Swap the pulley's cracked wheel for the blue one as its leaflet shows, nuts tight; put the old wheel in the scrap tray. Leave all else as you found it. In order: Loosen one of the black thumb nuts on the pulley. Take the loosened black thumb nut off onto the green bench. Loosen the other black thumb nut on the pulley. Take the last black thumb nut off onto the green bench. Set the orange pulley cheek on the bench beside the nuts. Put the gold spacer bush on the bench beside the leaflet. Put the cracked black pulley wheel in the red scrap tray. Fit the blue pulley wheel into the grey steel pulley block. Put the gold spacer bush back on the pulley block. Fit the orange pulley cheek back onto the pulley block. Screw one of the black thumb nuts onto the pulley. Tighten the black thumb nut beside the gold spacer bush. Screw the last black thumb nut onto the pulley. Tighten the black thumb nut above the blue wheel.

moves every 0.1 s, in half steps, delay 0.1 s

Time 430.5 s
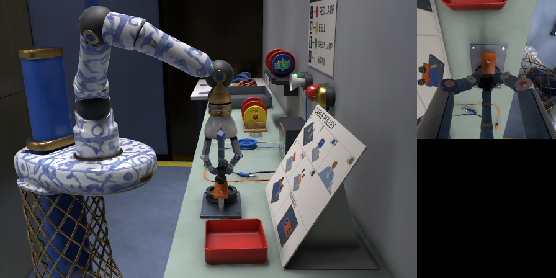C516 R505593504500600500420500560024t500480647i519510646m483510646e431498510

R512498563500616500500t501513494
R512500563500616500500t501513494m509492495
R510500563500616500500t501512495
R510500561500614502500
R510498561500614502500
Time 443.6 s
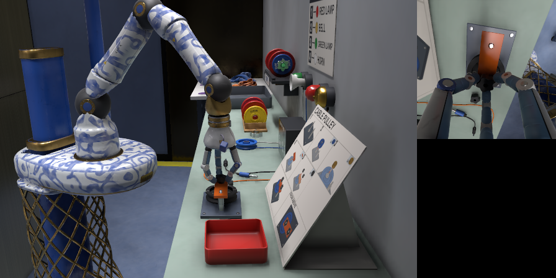C516 R505603513500600500409500541029t500477647i520511647m481511646e456491556

R502500500500494500500
R502500500500468500500t500505498i495497497m504498498
R500500500500436500500t500509497i489493495m509495496
R500498500500406500500t500513495i485490492m513492493
R500498502500390500500
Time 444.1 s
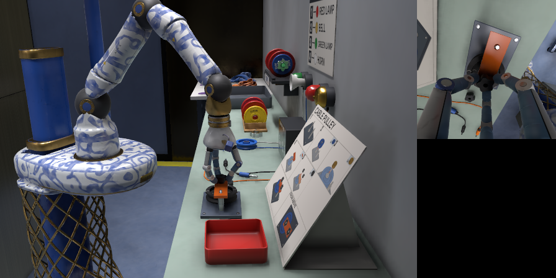C516 R505603513500600500402500519026t500477646i518512647m484510646e455491554

R500498502500384500500t500511496
R500498502500384500500e481494468
R500498504502384500500m510493494
R500498504502384500500m510492494
R498498504502384500500
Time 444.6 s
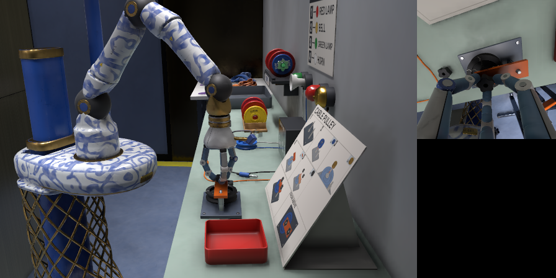C516 R505603513500600499433499425024t500478646i517512646m485510646e451489547

R498498504502384500500
R498498504502384500500
R499498506502382500500
R497498506500384500500
R496498504500384500500
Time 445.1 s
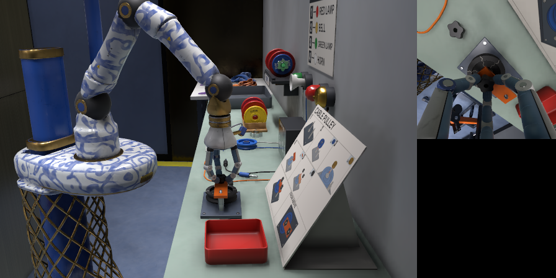C516 R505603513500600499532499405024t500479646i517513646m485511646e448489540

R496498504502384500500i488487493
R496498504502384502500
R496498504500384500500
R496498504500382500500
R496498502502382500500
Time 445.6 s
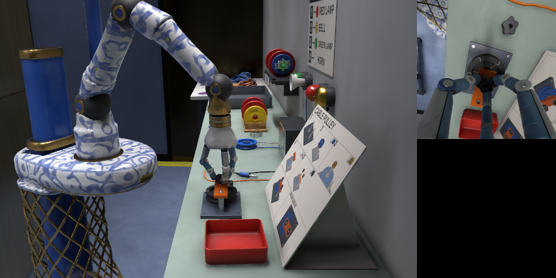C516 R505603513500600499598499482024t500479646i516512646m484511646e445490534

R496496502502382502500t500508496i488489493m513491493
R496496500500384500500
R496498500500384500500
R496496500500382500500
R498496500500384500500
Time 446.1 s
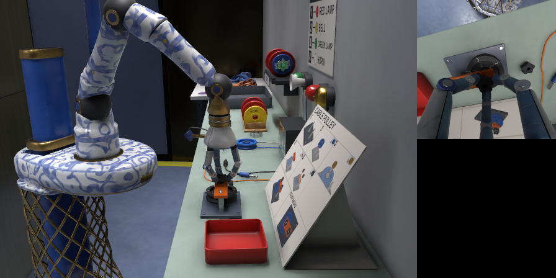C516 R505603513500600500564500577024t500478646i516511646m484510646e441491527

R500496500500382500500
R500496500500384500500e482516462
R500496500502382498500t500511496i488491493m512493494
R500496500502382498500
R502496502500384498500
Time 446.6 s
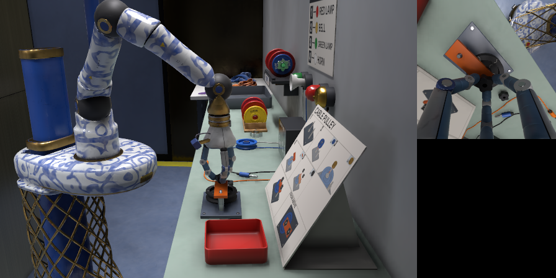C516 R504603513500600500464500593024t500478646i517510646m485509646e437495518

R502496502500386500500
R502496504500396500500
R502496504500416498500t500508497i489494495m507494496
R502496504500452498500t500502499i496498498m502497499
Rt500499500i500499500m499500500
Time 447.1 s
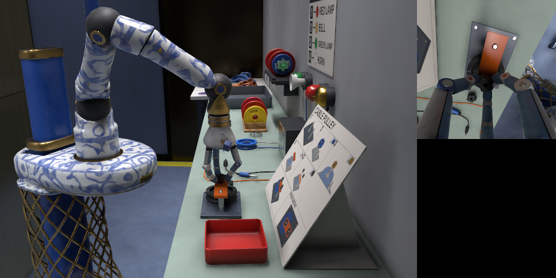C516 R504603513500600499403500526024t500478646i518510647m486511646e434500510

Rt500498500i501500500m499500500
R503498506502508500500t500498500i501500500m498500500
R500498504502536500500t500497500i501500499m497500500
R500500502500568502500t500496500i503501499m494502500
R500500500500594502500t500497500i503502498m494502500
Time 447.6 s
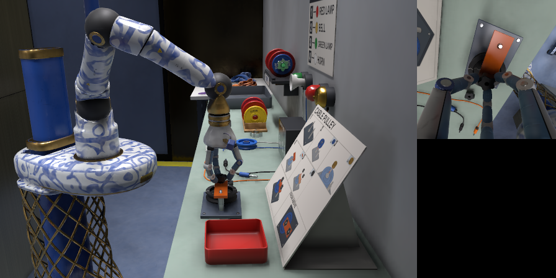C516 R505603513500600500404500528030t500476646i522512648m483512646e434500510

R500500500500608500500i503502499m495502500
R498500498500616500500i501501500
R498500500500616502500
R500500500500616502500m499500500
R500500500500614502500
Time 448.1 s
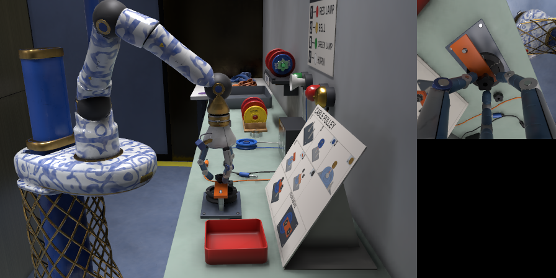C516 R505603513500600500468500595039t500472646i524514646m477514646e437494519

R500498500500616500500
R500498498500616500500
R500500500500618502500
R500500500500616502500
R500500500498614502500
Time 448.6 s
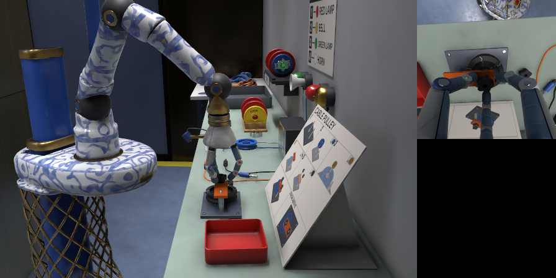C516 R505603513500600500567500574039t500472646i524514647m477514646e441491527

R498500500498616500500e510494521
R500500500500618500500
R500500498500616500500
R500498498500616500500
R500498500500616500500
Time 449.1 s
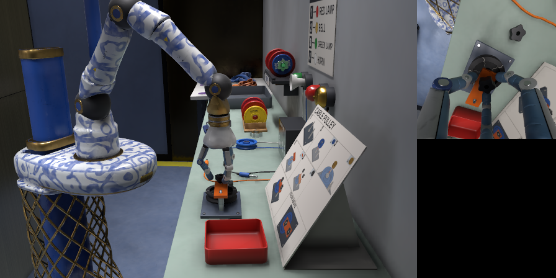C516 R505603513500600500598500479039t500472646i524514647m476514646e444489534

R498500500500616500500
R500500500500614502500
R500500500500616502500
R500500500500618500500
R498500500498616500500
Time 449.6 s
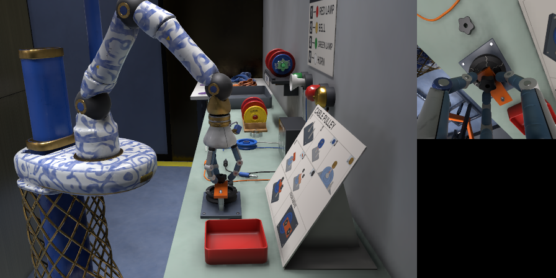C516 R505603513500600500530500405039t500472646i524514647m476514646e448489541

R500498500498614500500
R500500500498616500500
R500500498500616500500
R500500498500618500500
R500500500500618500500
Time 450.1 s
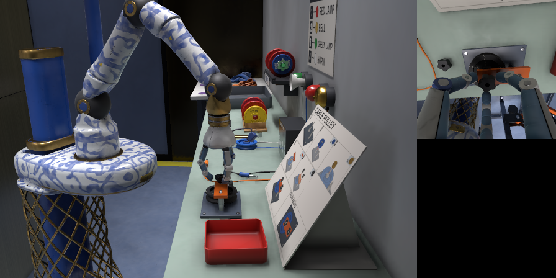C516 R505603513500600500432500426039t500472646i524514647m476514646e451489548

R498500502498616500500
R498500500498614502500t500502500i498498500m502499500
R500500498500600500500t500504500i496497500m504498500
R502500500500584500500t500504500e507504513
R500500500500550500500t500504500i496498500m504498500
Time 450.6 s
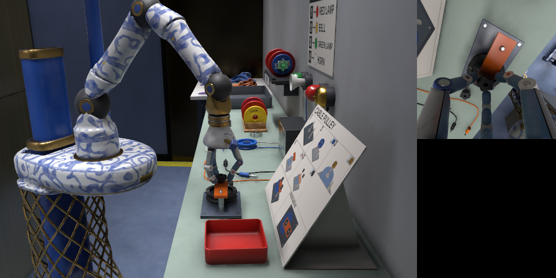C516 R505603513500600500402500520036t500474646i522513647m478513646e455490554

Rt500504500i496498500m504498500
Rt500504500i496498500m504498500
Rt500499500i498499500m499500500
R500500500500494500500t500503499i495497498m505497498
R500500500500466500500t500508497i490494495m510494495
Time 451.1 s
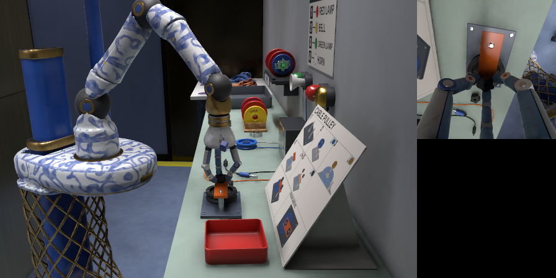C516 R505603513500600500409500541028t500478647i519511647m481511647e455491555

R500498500500434500500t500510496i488493494m512493494
R500498500500406500500t500507497i491494495m509495496
R500498500500388500500t500508497i490493495m510495496
R500498502500382500500t500509496i489492494m511494495
R500498502500380500500i488491493m512493494
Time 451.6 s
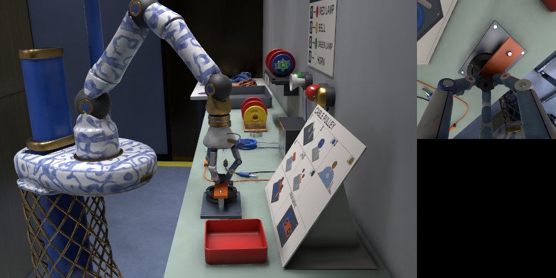C516 R505603513500600499402500479025t500479646i517511646m483510646e453490551

R500498502502380500500t500509496i488490493
R500498502502382500500
R500498504502380500500
R500498504502382500500
R500498504502382500500
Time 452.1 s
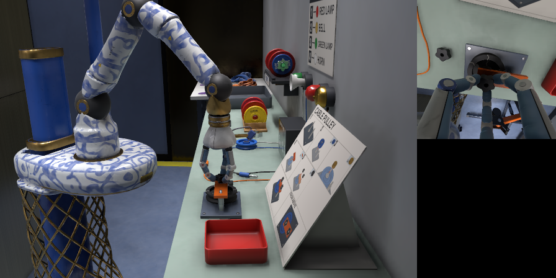C516 R505603513500600499473499404024t500480646i517511646m483511646e450489544

R498496504502380500500
R499496506502380500500
R499498506502382500500
R499498506502380500500
R497496506500382500500
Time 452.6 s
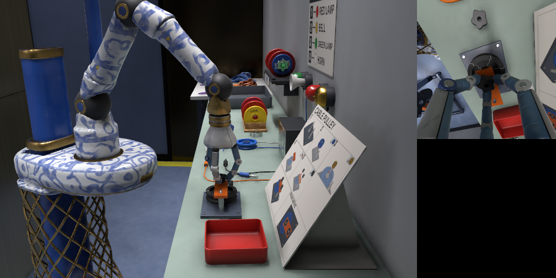C516 R505603513500600499572500431024t500480646i517512646m483511646e447489538

R497496506500382500500i489488493
R496496504502380500500
R496496504502382500500
R496496504500380500500e483508466
R496496504500380500500
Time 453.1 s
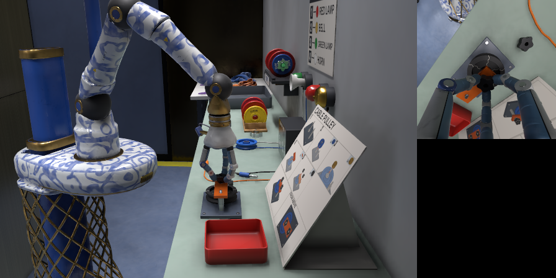C516 R505603513501600499595500530024t500480646i516511646m482510646e443490531

R496496502500382502500i491488494m514494493
R496496502500380502500
R496496502502382500500
R496496502502380500500
R496496502500380500500
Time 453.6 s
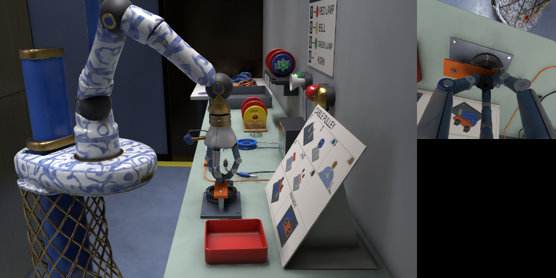C516 R505603513500600500518500598024t500479646i517510646m483510646e439493523

R498496500500382500500
R498496500500382500500t500511495m511494495
R500496500500382498500
R498498500500384498500m507492496
R500500500502394500500
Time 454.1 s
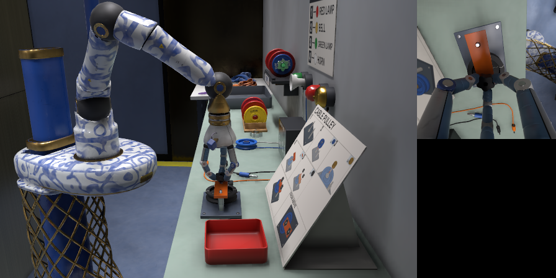C516 R505602513500600499422500562023t500478646i518508646m486511645e435497514

R500498500500414500500
R500496500500448500500
R500492502i489492494m506492496
R500494500
hold
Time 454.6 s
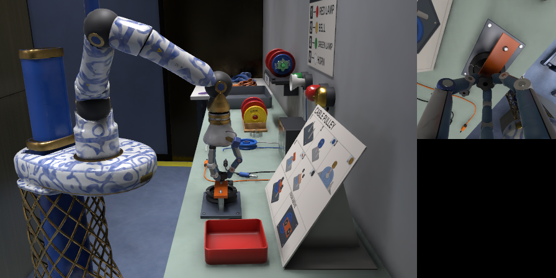C516 R505601513500600499400500505023t500478646i517508646m486510645e433500509

hold
Ri491492494m506491496
R500496500
R500488500
R498478502500504500500i492493496
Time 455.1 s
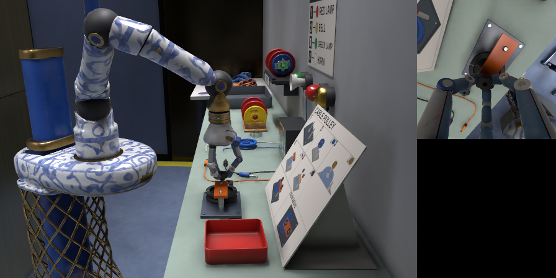C516 R505601513500600500400500505023t500478646i516508645m484509645e433500509

R493474513500524500500
R487476527500548500500
R478486542500576500500
R473494553500598502500
R472498559500608502500
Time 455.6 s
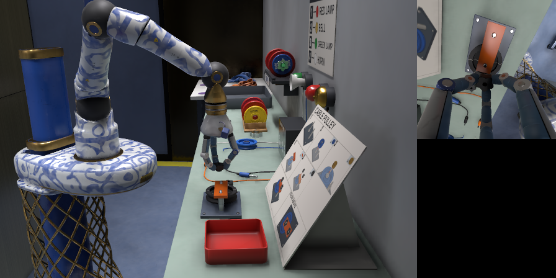C516 R502596518500600499407501537023t500478646i516508645m484509645e431494516

R470498561500610502500i493492496m506492497
R470500559500610500500
R471502557500608500500
R473510553502600502500
R476524547502586502500
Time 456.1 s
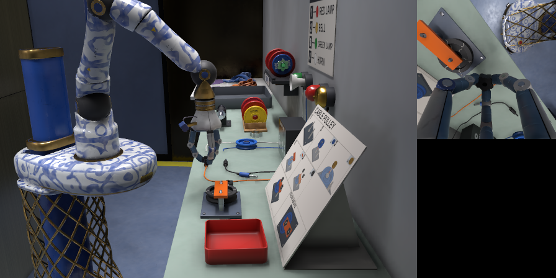C516 R495596534501600499480501598023t500477646i516508646m484509646e430483534

R483550532502560502500
R492572517500532500500
R497582506500512500500
R498578502t500510496i495493497m504494497
R498556502t500503499i498498499m501498499e540528478
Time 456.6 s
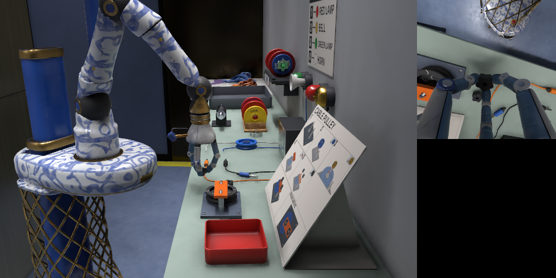C516 R491610541500600500526500597023t500477646i516509646m484509646e439486536

R498534500t500499500i501500500m499500500e525518486
R500516500t500499500i501501500m499501500
R500504500t500498500i502501500m498501500
Rt500498500i502501500m498501500
Rt500495500i507503500m494504500
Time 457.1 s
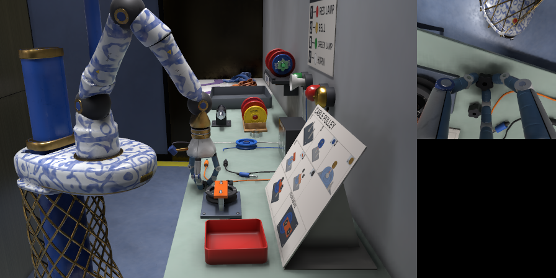C516 R491619542500600500526500597027t500475647i518510646m483510646e445490533

Rt500494499i508505500m492505500
Rt500496499
Rt500498500m495503501
hold
Ri501501500
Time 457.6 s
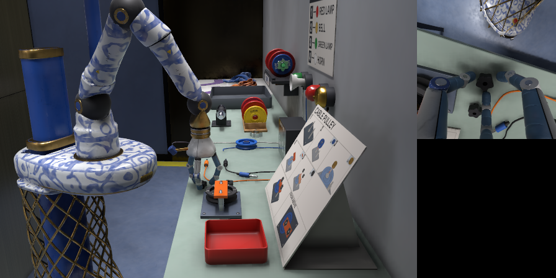C516 R491619541500600500526500597044t500469646i526515646m474515646e445490533

hold
R500498500t500498500i503502500m497502500
R500486500t500493500i507504500m493504500
R500468500
R500442500
R502422496500504500500
R507424485500514500500
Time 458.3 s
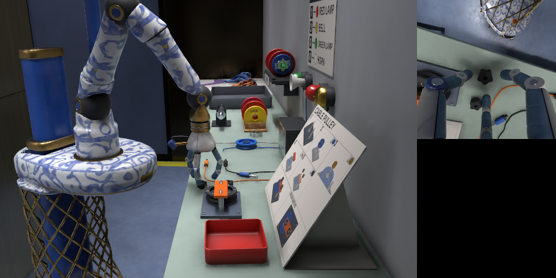C516 R491612541500600499526501597059t500462647i533519646m467519647e440487534

R513436471500530502500
R527458443502560502500
R536482418502586500500
R543496401500604500500
R544500399500608500500
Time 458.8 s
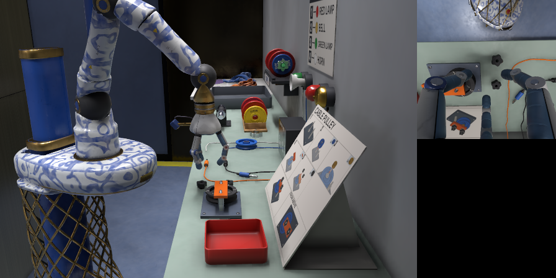C516 R496598530500600500562500578061t500462647i533519646m466519647e434483536

R543504403498604500500
R539512408498596500500
R528528435498568500500
R516542462498540500500t500503500i498499500m503499500
R507544485498518498500t500505500i496498500m505498500
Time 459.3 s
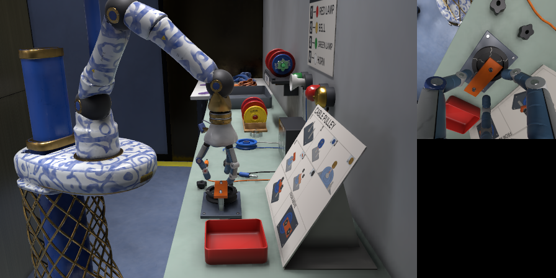C516 R506601507499600500600501504061t500462647i533519646m466519647e443491529

R502536496t500505500m505497500
R498520500t500505500i496498500m505497500
R498508500500500500500t500505500i496498500m505497500
Rt500501500m500499500
R500500500i496497501
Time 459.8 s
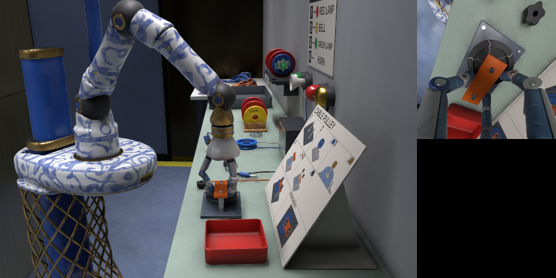C516 R506608505500600500600500496049t500468647i528517646m473517647e447495526

Ri496497500
Ri496496500
Ri495496500
hold
Rt500504499i496497498m504498499
Rt500508498i493494496m509495497
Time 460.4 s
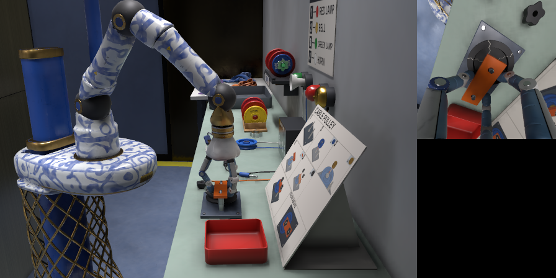C516 R507608505500600500600500496047t500466647i524516648m472516647e447495526

Rt500509497i492493495m510494496
Rt500510497m508494497
R500496500m504495498
R500488500i496493498m502495499
R500476500i497492499m501494500
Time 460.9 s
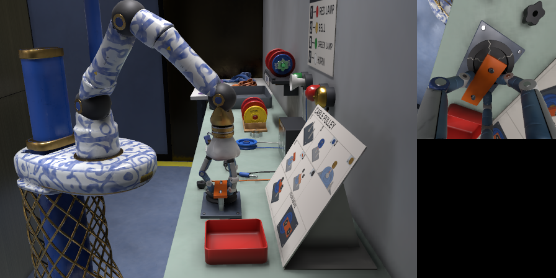C516 R507608505500600500600500496040t500468647i520515645m478515645e447495526

R498464504500494500500
R497458512500484500500
R494464537500458500500
R492476559500430500500
R489488575500410500500
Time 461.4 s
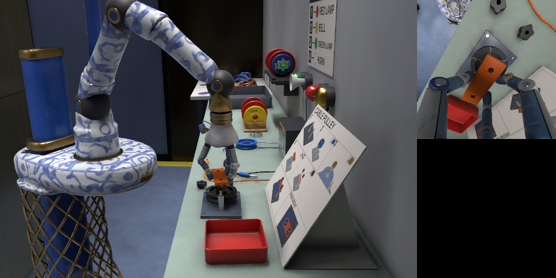C516 R506600510500600500598500517040t500467647i520515646m478515646e443490530

R486496582500400500500i498491498m501494498
R484498586500396500500
R486498586500396500500e486492505
R486504584502398502500
R487512576502406502500i499492498m499494499
